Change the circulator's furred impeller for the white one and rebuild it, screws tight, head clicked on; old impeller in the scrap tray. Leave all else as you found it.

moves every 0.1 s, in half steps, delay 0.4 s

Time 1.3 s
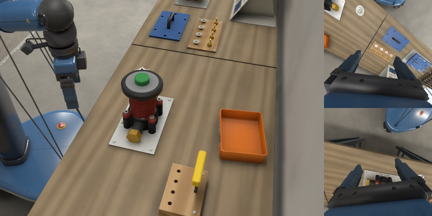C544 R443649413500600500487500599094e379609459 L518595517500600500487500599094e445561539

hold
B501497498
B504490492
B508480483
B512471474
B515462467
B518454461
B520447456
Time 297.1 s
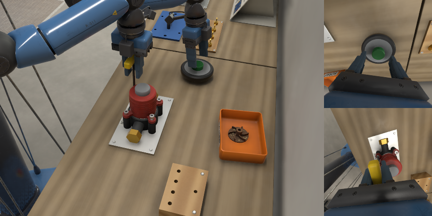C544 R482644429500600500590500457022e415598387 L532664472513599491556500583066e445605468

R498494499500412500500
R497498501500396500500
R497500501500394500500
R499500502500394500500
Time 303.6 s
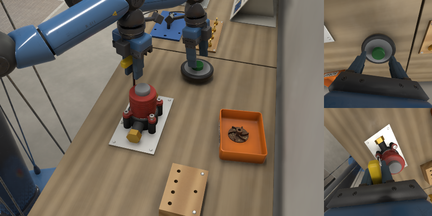C544 R482644429500600501574500433022e415599386 L532664472513599491556500583066e445605468

R497500501500394500500
R497500501499394502500
R499498502499394502500
R500498500502392501500
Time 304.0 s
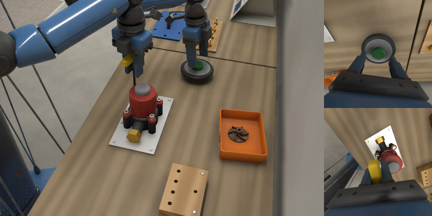C544 R482643428500600500590500456022e416598387 L532664472513599491556500583066e445605468

R498500499502392501500
R498500499500394500500
R498498499500394500500
R498498499500394500500
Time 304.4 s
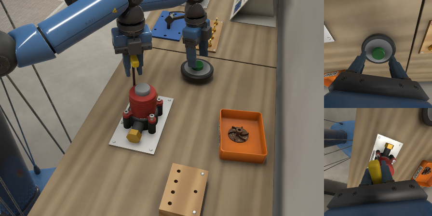C544 R482643429500600499597500525022e416598387 L532664472513599491556500583066e445605468

R499500497500394500500
R501500498500392500500
R500500500500394500500
R500498500500394500500
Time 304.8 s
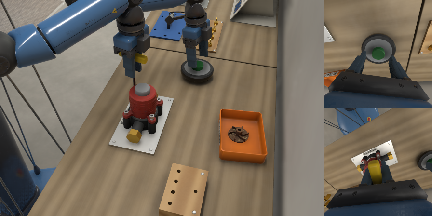C544 R482643428500600500539500592022e415598387 L532664472513599491556500583066e445605468

R498498499500392500500
R501498498500394500500
R501500498500394500500
R500500500500394500500
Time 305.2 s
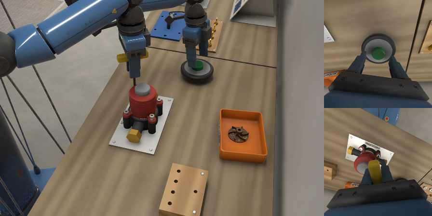C544 R482643428500600500460500592022e415599386 L532664472513599491556500583066e445605468

R500500500500392500500
R500500500500392500500
R500498500500394500500
R502498501500394500500
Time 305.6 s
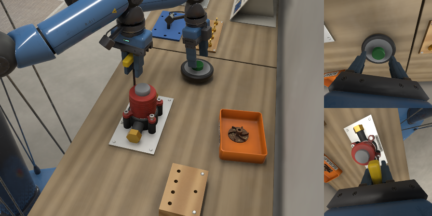C544 R482643428500600500406500534022e415599386 L532664472513599491556500583066e445605468

R502498501500394500500
R500500500500392500500
R500500500500400500500
R499500502500438500500
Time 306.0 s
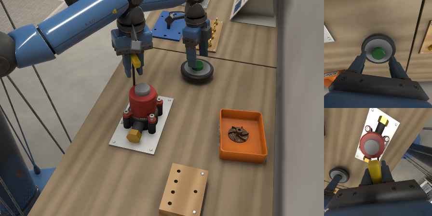C544 R482643428500600500411500455022e415598386 L532664472513599491556500583066e445605468

R499502502
R500508500
R500514500
R499510497500500500500
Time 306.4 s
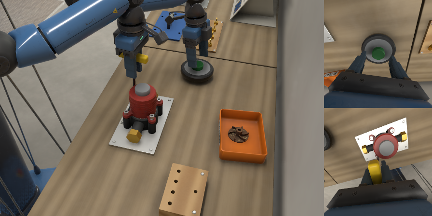C544 R482643428500600500469500405022e416598387 L532664472513599491556500583066e445605468

hold
hold
hold
R500504500500546500500
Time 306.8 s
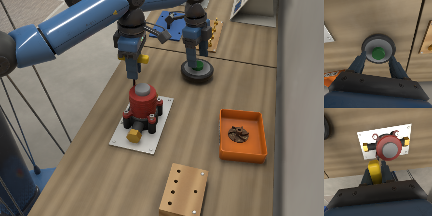C544 R482644428500600500478500402022e416598387 L532664472513599491556500583066e445605468

R498504499500592500500
R498504499500606500500
R498504499500608500500
R500504500500610500500
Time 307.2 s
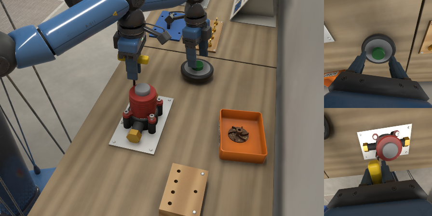C544 R482644428500600500474500403022e415598386 L532664472513599491556500583066e445605468

R500504500500610500500
R500504500500608500500
R500504500500608500500
R500504500500610500500
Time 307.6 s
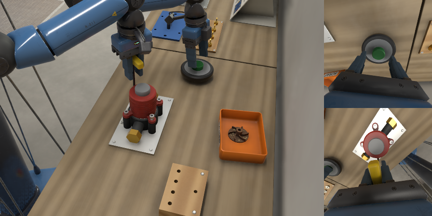C544 R482644428500600500413500451022e415599386 L532664472513599491556500583066e445605468

R500504500500610500500
R500504500499610497500
R500504500499610497500
R502504501500608500500
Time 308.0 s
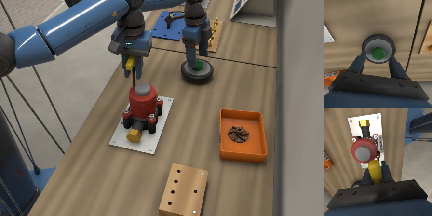C544 R482645428499600500405500530022e415599386 L532664472513599491556500583066e445605468

R502504501500608500500
R502504501499610497500
R502504501499610497500
R503504499499608497500
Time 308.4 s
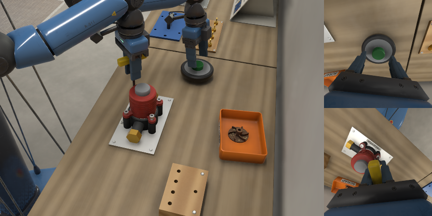C544 R482645428500600500457500590022e415599386 L532664472513599491556500583066e445605468

R503504499499608497500
R503504499498610499500
R503504499498610499500
R501504498499610497500
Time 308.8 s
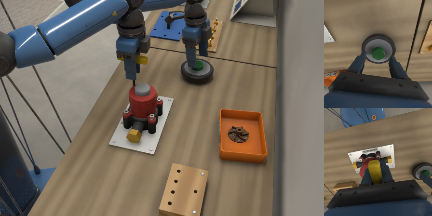C544 R482645429499600500527500596022e415598387 L532664472513599491556500583066e445605468

R501504498499610497500
R502502497498608499500
R502502497498608499500
R502502497498610499500
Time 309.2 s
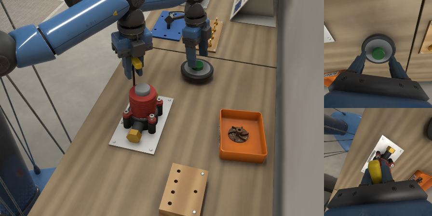C544 R482645429499600500593501537022e416598387 L532664472513599491556500583066e445605468

R501500498498600499500
R501492498498560499500
R501486498498508499500
R501488498500454500500
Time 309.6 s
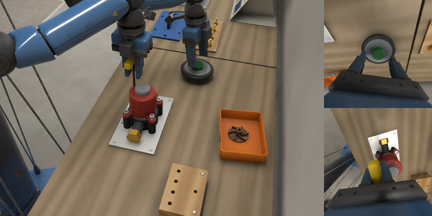C544 R482645429500600500594500467022e415599386 L532664472513599491556500583066e445605468

R498494499500412500500
R497498501500396500500
R499500502500394500500
R499500502500394500500
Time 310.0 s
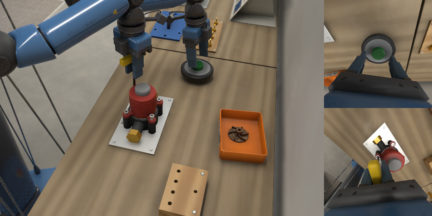C544 R482643429500600500575500433022e416598387 L532664472513599491556500583066e445605468

R498498499500394500500
R498498499500394500500
R498500499500392500500
R498500499500392500500
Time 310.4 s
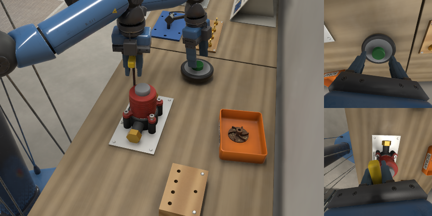C544 R482643429500600500600500505022e415598387 L532664472513599491556500583066e445605468

R498500499499394502500
R498500499499394502500
R500498500500394500500
R500498500502392501500
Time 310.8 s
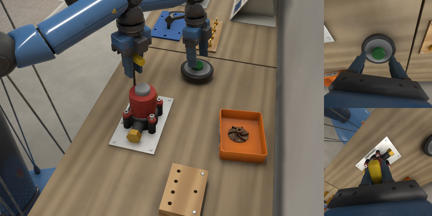C544 R482643428500600500565500576022e415599387 L532664472513599491556500583066e445605468

R501500498500392500500
R501500498500394500500
R498498499500394500500
R500498500500392500500
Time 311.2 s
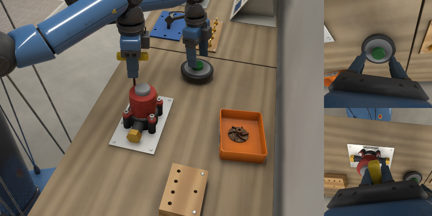C544 R482643428500600500490500599022e415599387 L532664472513599491556500583066e445605468

R500500500500394500500
R500500500500394500500
R501498498500392500500
R501498498500392500500
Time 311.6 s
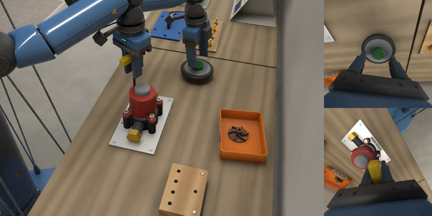C544 R482643428500600500421500561022e415599386 L532664472513599491556500583066e445605468

R500498500500394500500
R500500500500394500500
R502500501500394500500
R501498503500392500500
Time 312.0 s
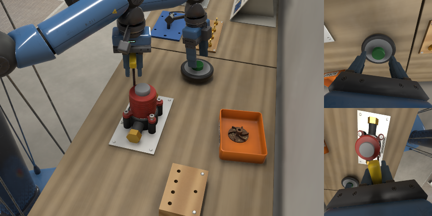C544 R482643428500600500401500484022e415598386 L532664472513599491556500583066e445605468

R499498502500400500500
R500500500500438500500
R500504500
R500508500
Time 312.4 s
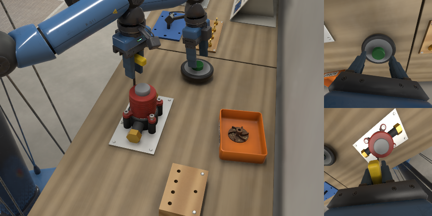C544 R482643428500600500444500417022e416598387 L532664472513599491556500583066e445605468

R498512499
R498510499500500500500
hold
R500504500
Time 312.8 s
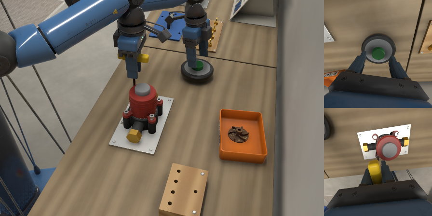C544 R482644428500600499478499402022e416598387 L532664472513599491556500583066e445605468

hold
R500504500500508500500
R499504497500542500500
R499504497500580500500
R499504497500598500500
R498504499500602500500
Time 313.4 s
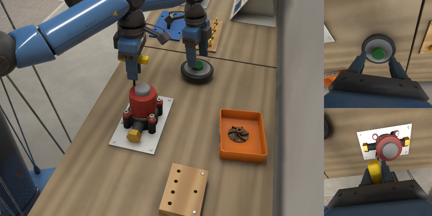C544 R482645428500600500478500402022e416598387 L532664472513599491556500583066e445605468

R500504500500604500500
R500504500500604500500
R500504500500602500500
R500504500500602500500
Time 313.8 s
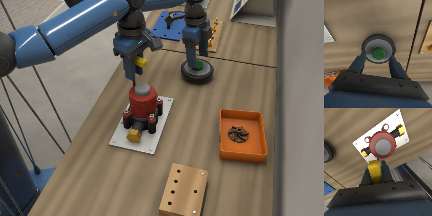C544 R482645428500600500434500425022e415599386 L532664472513599491556500583066e445605468

R500504500498602499500
R500504500498602499500
R500504500501602498500
R500504500501602498500
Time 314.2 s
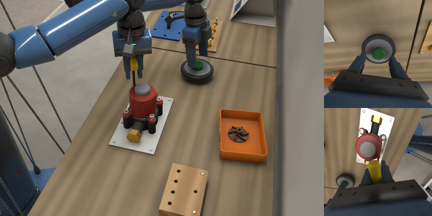C544 R482645428500600500401500483022e415599386 L532664472513599491556500583066e445605468

R502504501500602500500
R502504501500602500500
R502504501499602497500
R502504501499602497500
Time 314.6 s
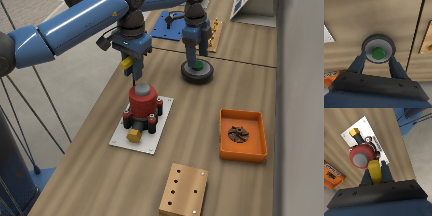C544 R482645428499600500417500556022e415599386 L532664472513599491556500583066e445605468

R503504499499602497500
R503504499501602498500
R503504499498602499500
R503504499498602499500
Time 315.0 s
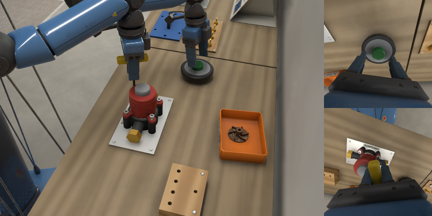C544 R482645428499600500489500599022e415599386 L532664472513599491556500583066e445605468

R503504499498602499500
R503504499498602499500
R501504498498602499500
R501504498499602497500
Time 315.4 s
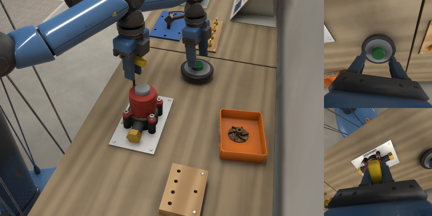C544 R482645429499600500562500579022e415598387 L532664472513599491556500583066e445605468

R502504497498602499500
R502504497498596499500
R501504498498560499500
R501504498498522499500
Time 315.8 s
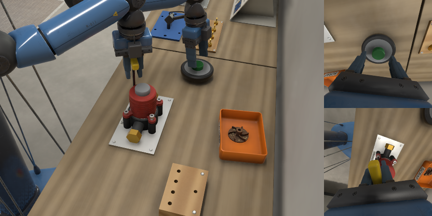C544 R482645429499600500599501513022e416598387 L532664472513599491556500583066e445605468

hold
hold
R501502498499494502500
R501498498497486501500
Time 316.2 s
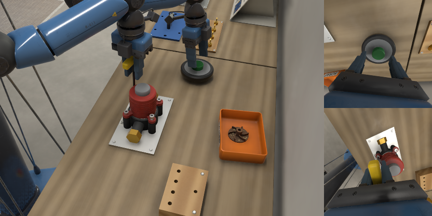C544 R482645429500600501588500453022e415599386 L532664472513599491556500583066e445605468

R501492498498488499500
R501484498498488499500
R501476498500454500500
R502474501500414500500
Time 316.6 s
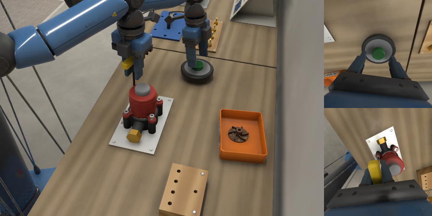C544 R482645429500600501588500452022e415599386 L532664472513599491556500583066e445605468

R509484505500396500500
R519494511500394500500
R533498510500392500500
R543500506500392500500
